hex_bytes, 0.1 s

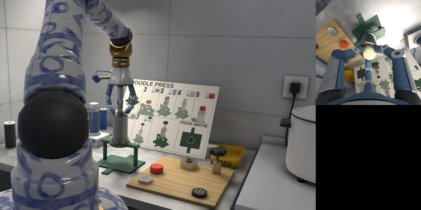R -120 225 1022, 1 100 -1, -10 1 100, 32, tips 0 -23 147, 21 12 146, -22 12 146. Base. Camera 1202, 1 19 98, 100 -4 0

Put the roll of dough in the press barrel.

800800800800800800C248008008008108028037F1803802800800800
